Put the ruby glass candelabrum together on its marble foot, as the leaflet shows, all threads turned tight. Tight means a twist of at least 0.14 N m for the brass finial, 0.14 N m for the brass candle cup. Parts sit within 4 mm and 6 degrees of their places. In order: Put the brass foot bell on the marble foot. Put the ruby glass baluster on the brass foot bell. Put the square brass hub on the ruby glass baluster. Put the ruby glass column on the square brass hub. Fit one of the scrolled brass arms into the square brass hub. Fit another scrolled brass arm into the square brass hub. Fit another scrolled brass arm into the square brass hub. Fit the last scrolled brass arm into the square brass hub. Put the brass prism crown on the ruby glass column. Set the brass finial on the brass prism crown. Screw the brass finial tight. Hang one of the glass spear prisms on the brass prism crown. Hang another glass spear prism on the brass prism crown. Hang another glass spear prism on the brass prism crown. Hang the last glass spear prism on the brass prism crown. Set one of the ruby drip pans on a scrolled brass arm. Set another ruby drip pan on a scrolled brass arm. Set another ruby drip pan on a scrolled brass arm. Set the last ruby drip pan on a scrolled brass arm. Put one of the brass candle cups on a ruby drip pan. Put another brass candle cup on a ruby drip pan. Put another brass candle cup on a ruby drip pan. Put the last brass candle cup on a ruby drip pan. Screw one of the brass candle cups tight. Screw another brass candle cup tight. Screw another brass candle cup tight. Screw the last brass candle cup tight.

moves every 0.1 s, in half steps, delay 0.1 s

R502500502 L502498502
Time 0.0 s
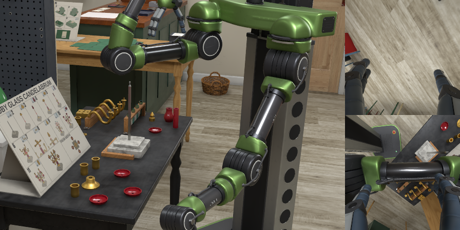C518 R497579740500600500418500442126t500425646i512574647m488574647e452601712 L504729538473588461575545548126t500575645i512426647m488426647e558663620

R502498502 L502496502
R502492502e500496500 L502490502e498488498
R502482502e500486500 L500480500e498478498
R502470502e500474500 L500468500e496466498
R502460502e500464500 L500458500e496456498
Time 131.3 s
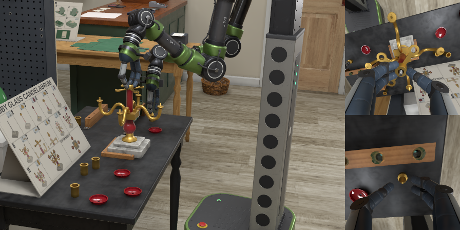C518 R483672790500600500522500598034t500474646i512525647m488525647e567610839 L463622701500600503448503415014t500515644i512484646m488484646e539613742

hold
R502514499
R500528500
R500540500
R500544500
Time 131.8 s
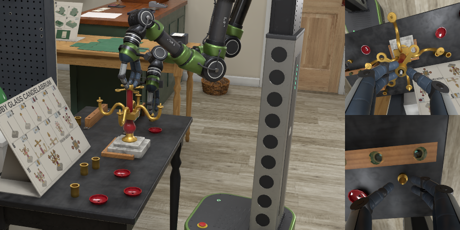C518 R483675790500600500522500598034t500474646i512525647m488525647e566609839 L463622701500600503448503415014t500515644i512484646m488484646e539613742

R503540501500500500500
R503534501
R503522501
hold
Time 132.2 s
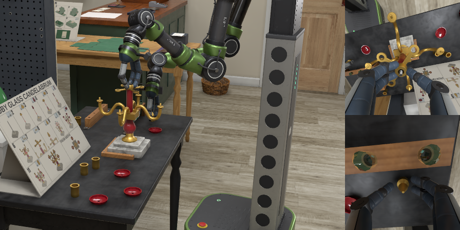C518 R483682790500600500522500598034t500474646i512525647m488525647e565609838 L463622701500600503448503415014t500515644i512484646m488484646e539613742

hold
hold
hold
Rt500509500i500491500m500490500 Lt500493497i500506498m500508497
Rt500503499i500498499m500497499 Lt500500501i500501500m500501500
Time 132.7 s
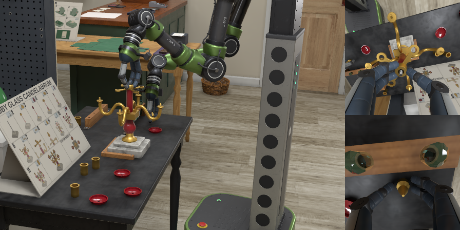C518 R482683790500600500522500598032t500475646i512524647m488524647e565609838 L463622701500600503448503415014t500515644i512484646m488484646e539613742

Rt500507498i500494499m500493498 Lt500502500i500498500m500499500
Rt500513495i500489497m500489496 Lt500503500i500497500m500497500
Rt500518494i500486496m500486496 Lt500503500i500496500m500496500
Rt500496502i500497501m500502501 Lt500507500i500493500m500493500
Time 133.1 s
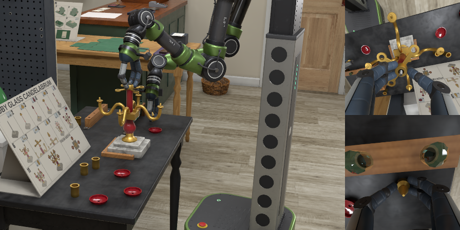C518 R482683790500600500522500598015t500484643i512516645m488516645e565609838 L463622701500600503448503415020t500519644i512482646m488481647e539613742

R503498501t500500501i500499500m500499500 Li500492501m500493500
Rt500506498i500495498m500494498 Lt500506501i500492501m500495500
Rt500515494i500490496m500489496 Li500494501m500498500
Rt500512495i500493497m500491497 Li500495500
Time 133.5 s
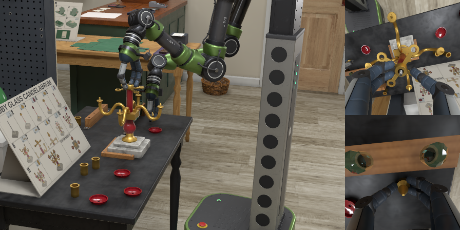C518 R483683790500600500522500598015t500483644i512516646m488516646e565609838 L463622701500600503448503415034t500525645i512474647m488475647e539613742

R503488501t500512495i500491497m500490497
R503470501 Li500498500
R503448512499502498500i500490497 L503496501
R500430528499504496500t500512496m500489496 Li500501500
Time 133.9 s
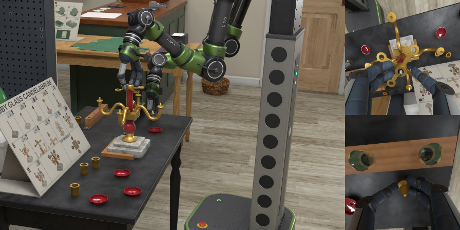C518 R483679790500600500522500598015t500484644i512516646m488516646e566609839 L463622701500600503448503415036t500526646i512471647m488475647e539613742

R497422553499506496500t500513495i500489496m500488495 L503486501
R489422575500506496500 L503468503i500503500
R477432593501506497500 L503456501500496500500
R464446603m500488496 L503458501500488500500
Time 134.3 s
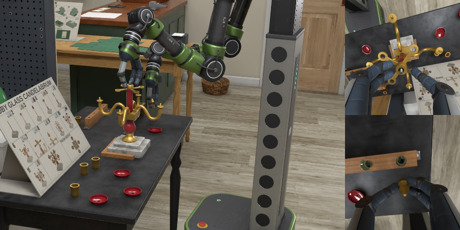C518 R481667801502600499525500597014t500484644i512516646m488516646e567610842 L463618701500600503449503414035t500526646i512473647m488475647e537613741

R453460603503504501500 L503470501500484500500
R448472596 Li500501500
R451482582503502503500 L503492501
R461488563 L503496501
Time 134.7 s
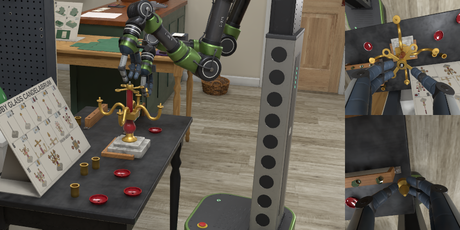C518 R473662817502600500527500596014t500484644i512516646m488516646e562609845 L463615701500600503455503411034t500526646i512475647m488475647e534612740

R473492541501502504500
R487496522501502502500
hold
hold
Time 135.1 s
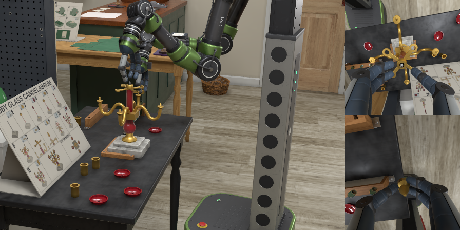C518 R469661822501600500528499596014t500484644i512516646m488516646e560608847 L463615701500600503455503411034t500526646i512475646m488475647e534612740

hold
R503496501
R503490501e497492499 L503492501e500494500
R503480501e497480499 L503480501e500482500
R502464499e497464499 L503464501e500466500
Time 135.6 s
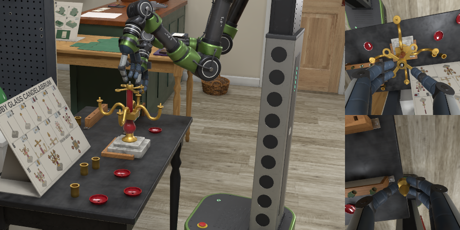C518 R469660822501600501528499596014t500484644i512516646m488516646e560607847 L463614701500600503455503411034t500526646i512475646m488475647e534611740

R502450499e497452499 L503448501e497452499
R503436501e497446499 L503436501e493444499
R503430501e497444499 L503430501e492442497
R503434501e498444501 L503434501e495444498
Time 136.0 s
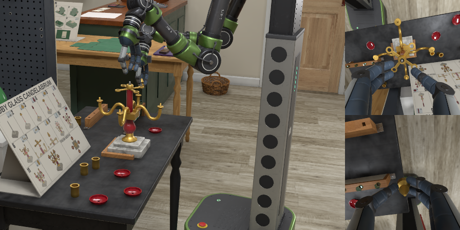C518 R469650822500600501528499596014t500484644i512516646m488516646e560599847 L463604701500600503455503411034t500526646i512475646m488475647e534603740

R503440501e497444499 L503440501e497444499
R503444501e497444499 L503444501e500444500
R503444501e498444501 L503444501e500444500
R503444501e498444501 L504444500e500444500
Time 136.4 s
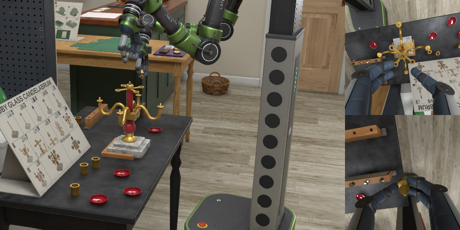C518 R469641822501600501528499596014t500484644i512516646m488516646e560590847 L463595701500600503455503411034t500526646i512475646m488475647e533594740

R504442500e498444501 L504442500e500444500
R504444500e498444501 L504444500e500444500
R503444501e498444501 L503444501e500444500
R503446501e497444499 L503444501e500446500
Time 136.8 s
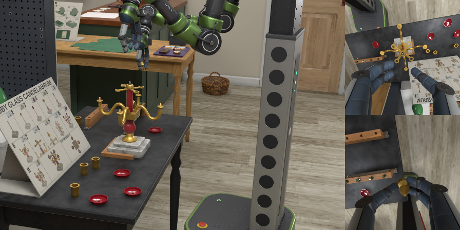C518 R469632822501600501528499596014t500484644i512516646m488516646e560580847 L463586701500600503455503411034t500526646i512475646m488475647e533584740

R503444501e497444499 L503442503e498446501
R503448501e497444499 L503446503e501446502
R503456501e498446501 L503456501e508448503
R503472501e498460501 L503472501e508464503
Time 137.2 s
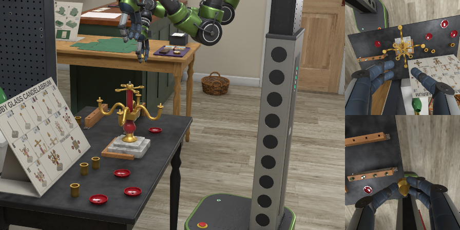C518 R469623822501600501528499596014t500484644i512516646m488516646e560571847 L463577701500600503455503411034t500526646i512475646m488475647e534575740

hold
hold
hold
hold
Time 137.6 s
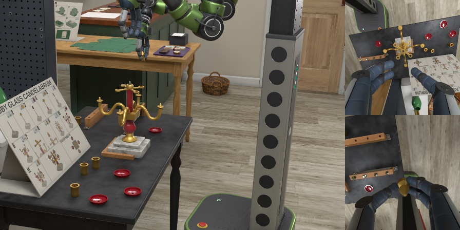C518 R469622822501600501528499596014t500484644i512516646m488516646e560569847 L463576701500600503455503411034t500526646i512475646m488475647e534573740

B499502500
B496507501
B491514503
B486522505
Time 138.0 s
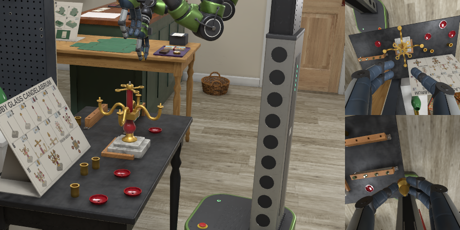C518 R469622819501600500528500596014t500484644i512516646m488516646e560569843 L464575699500600503455502411034t500526646i512475646m488475647e535573737

B482529507
B478535508
B474541509
B470547510
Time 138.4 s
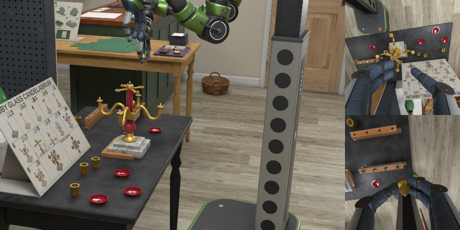C518 R472622800501600501526499597014t500484644i512516646m488516646e562569827 L469575679500600503457503410034t500526646i512475646m488475647e539573720

B467551511
B465555512
B463558513
B461561514
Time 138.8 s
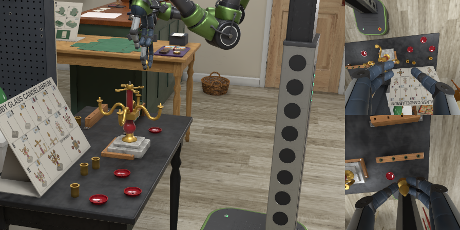C518 R477622770501600501522499597014t500484644i512516646m488516646e566569800 L478575649500600503460503408034t500526646i512475646m488475647e547573692

B460562514
B459563514
B459563514
L503498503 B460562514
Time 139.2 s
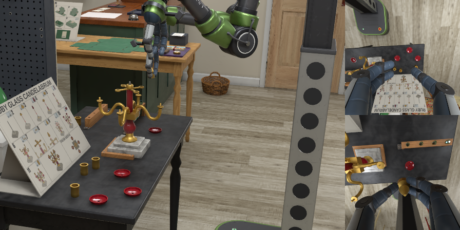C518 R484622735501600501518499598014t500484644i512516646m488516646e572569768 L490576614500600503464503407034t500526646i512475646m488475647e557573660

B462560513
B463558513
B466554512
B469550511
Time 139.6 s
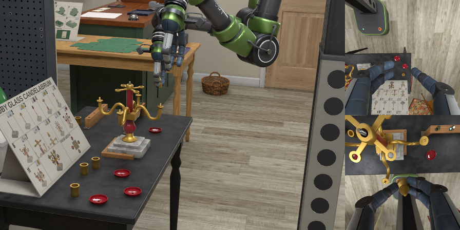C518 R491622703501600501515499599014t500484644i512516646m488516646e578569740 L502576583499600503467503406034t500526646i512475646m488475647e567573631

B472544510
B475539509
Rt500512495m500487494 B479533507
B483526505
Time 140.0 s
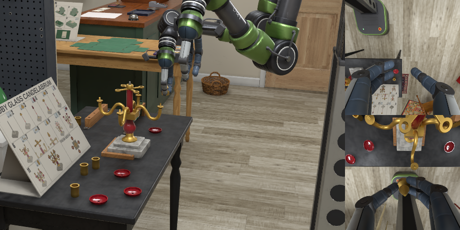C518 R497622681501600501512499599014t500484644i512516646m488516646e583569720 L511576561499600503470503405034t500526646i512475646m488475647e575573611

B488519504
B493512503
hold
hold
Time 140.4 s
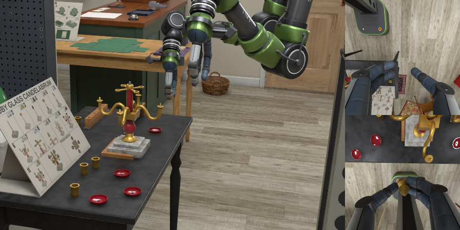C518 R500622673500600501511499599014t500484644i512516646m488515645e585569714 L514576554499600503470503405034t500526646i512475646m488475647e578573604

hold
hold
hold
hold
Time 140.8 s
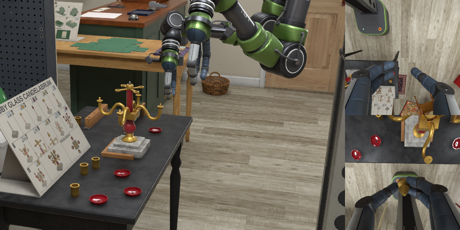C518 R499622674501600501511499599014t500484644i512516646m488515645e585569714 L514575555499600503470503405034t500526646i512475646m488475647e578573605

hold
hold
hold
R499498504
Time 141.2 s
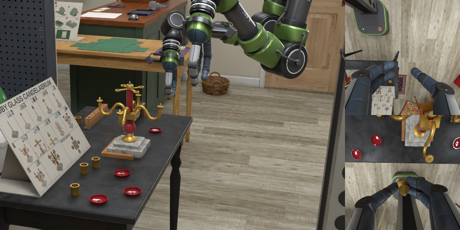C518 R499622674501600501511499599014t500484644i512516646m488515645e585569714 L514576554499600503470503405034t500526646i512475646m488475647e578573604

R490492512
R474486524
R453476541
R436470555500502502500
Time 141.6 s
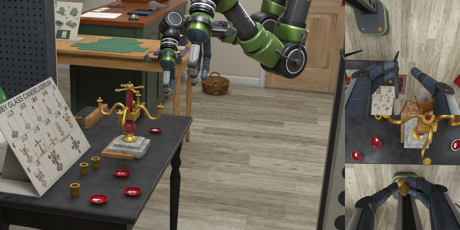C518 R496620677500600501511499599014t500484644i512516646m488515645e582568714 L514576554499600503470503405034t500526646i512475646m488475647e578573605

R422464566
R415464571500504502500
R410466575
R410470577m500488495
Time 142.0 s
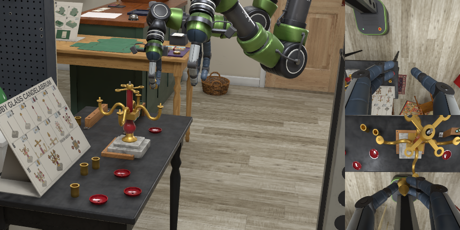C518 R482615688500600501513499599014t500484644i512516646m488515645e570562716 L514576554499600503470503405034t500526646i512475646m488475647e578573605

R413476572500502500500
R422484566498502500500
R438492552
R453496539
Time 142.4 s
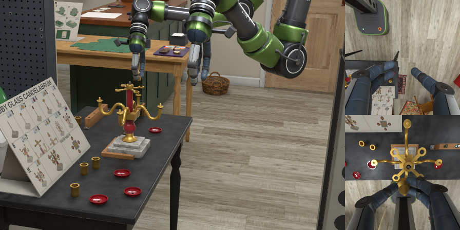C518 R468612698500600500514500599014t500484644i512516646m488515645e557553720 L514576554499600503470503405034t500526646i512475646m488475647e578573605

R474498524 L504498501
R490498510
R501498504500502500500
hold
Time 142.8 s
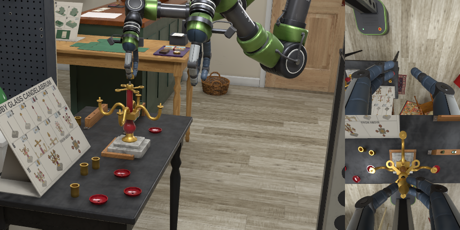C518 R464612701500600500514500599014t500484644i512516646m488515645e553550721 L514576554499600503470503405034t500526646i512475646m488475647e578573605

hold
hold
R500506502506500501500
R498512502511500502500
R498512500
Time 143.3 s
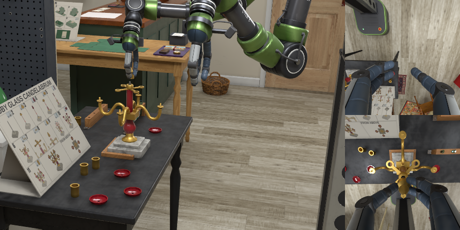C518 R464613701500600501515499599014t500484644i512516646m488515645e553550721 L514576554499600503470503405034t500526646i512475646m488475647e578573605

R500508500
R502506500
R504510501
R503514503
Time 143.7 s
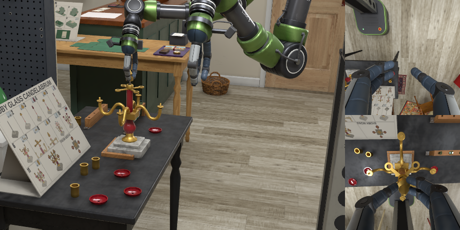C518 R464615701500600505515496599014t500484644i512516646m488515645e553549720 L514576554499600503470503405034t500526646i512475646m488475647e578573605

R503516503
R502510502500502500500
R502506502500506500500
R500500502500518500500
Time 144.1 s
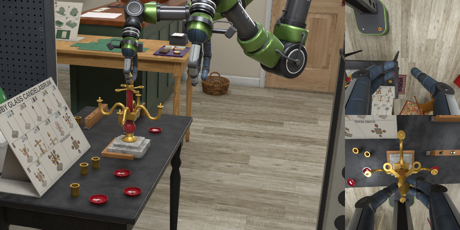C518 R464617701500600505515495599014t500484644i512515645m488515645e553549720 L514576554499600503470503405034t500526646i512475646m488475647e578573605

R500500502500536500500
R500500502500558500500
R498500502500578500500
R498500502500590502500
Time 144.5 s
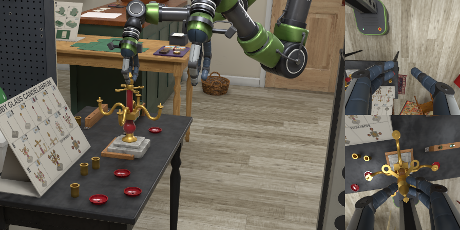C518 R464617701501600505536495593014t500484644i512515645m488515645e556552719 L514576554499600503470503405034t500526646i512475646m488475647e578573605

R498500502500596502500
R498500502500598502500
R498500502498596502500
R498500502498584502500
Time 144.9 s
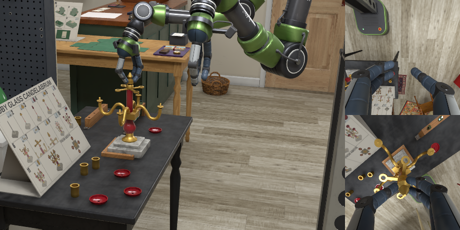C518 R463617701504600504579495561014t500484643i512515645m488515645e562557718 L514576554499600503470503405034t500526646i512475646m488475647e578573604

R498500502498568502500
R498500502500544502500
hold
hold
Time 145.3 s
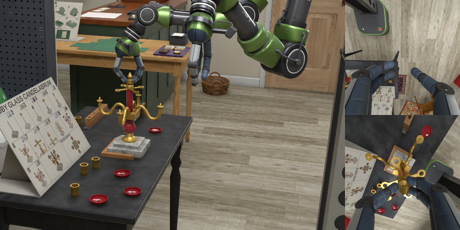C518 R463617702504600502596495529014t500484643i512516646m488516645e564558716 L514576554499600503470503405034t500526646i512475646m488475647e578573605

hold
hold
R500500502500502500500t500509497i500492498m500490497
R500500502500500500500t500503499i500497499m500497499
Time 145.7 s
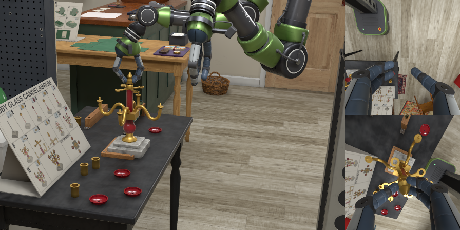C518 R463617702504600502596496527014t500485643i512516646m488516645e564558716 L514576554499600503470503405034t500526646i512475646m488475647e578573605

R500504502500474498500t500499500i500501500m500501500
R502506500499442494500t500498500i500502500m500502500
R502506500500404490500t500496500i500503500m500503500
R502504500502376489500t500496500i500503500m500504500
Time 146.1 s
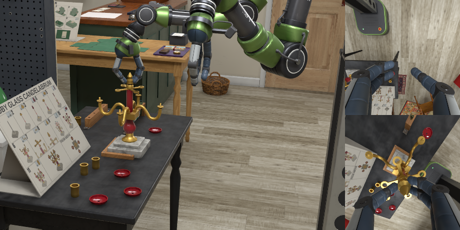C518 R463618701507600504586492550020t500482644i512519646m488519646e561556717 L514576554499600503470503405034t500526646i512475646m488475647e578573604

R502500500502360489500t500493501i500506500m500506500
R504498499502352491500t500493501
R506496499503352493500t500495502m500504501
R507496496503350495500
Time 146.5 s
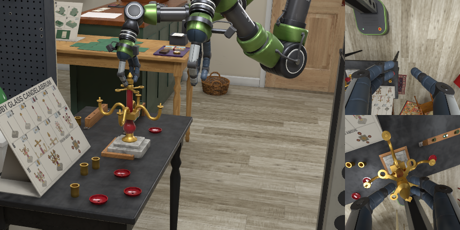C518 R463619702506599512523487597032t500475645i512524646m488524646e549546718 L514576554499600503470503405034t500526646i512475646m488475647e578573605

R507496496503352497500
R508494498504352499500
R509494502504352501500
R511494504503352503500
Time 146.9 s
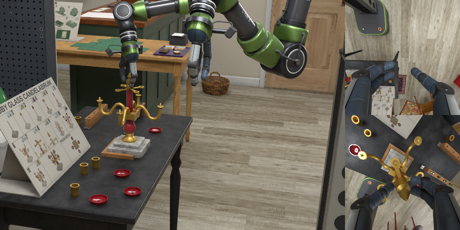C518 R463619701494599516443484580034t500474646i512525646m488525647e538531715 L514576554499600503470503405034t500526646i512475646m488475647e578573605

R513494503501350506500
R513496505500352508500
R514496507498352509500
R510496508496354509500
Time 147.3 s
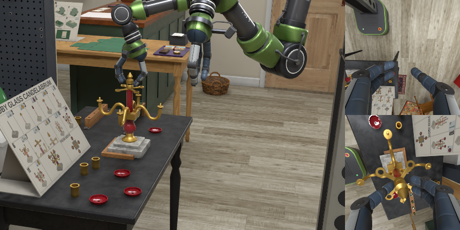C518 R463618702480598504403480510034t500474646i512525646m488525647e539533712 L514576554499600503470503405034t500526646i512475646m488475647e578573605

R508496509493352508500
R504498507491352508500
R502500508489352504500
R499500506490352502500
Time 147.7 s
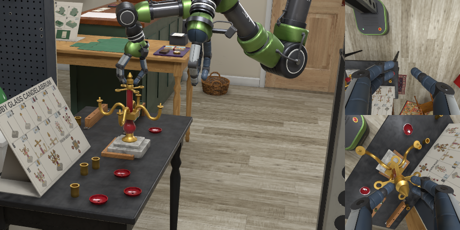C518 R463618702482596481428474436034t500474646i512525646m488525647e545541713 L514576554499600503470503405034t500526646i512475646m488475647e578573605

R499498506492352500500
R499498504494352499500
R497498503495352497500
R496498501496352499500
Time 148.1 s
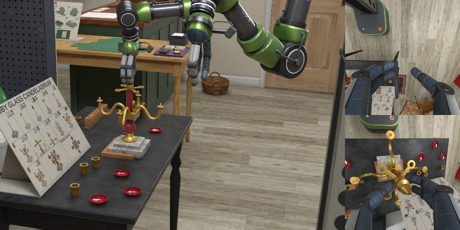C518 R463618703505595470500470405034t500474646i512525646m488525647e544540713 L514576554499600503470503405034t500526646i512475646m488475647e578573605

R496498499496352499500
R498498498494352499500
R498498498494352499500
R499498496494356499500
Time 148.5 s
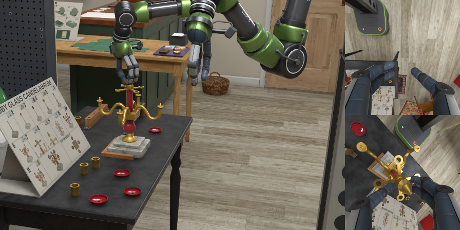C518 R463618702529594481570466438034t500474646i512525646m488525647e542537713 L514576554499600503470503405034t500526646i512475646m488475647e578573605

R499498496496372499500
R500498498496396501500
R500498500498434500500
hold
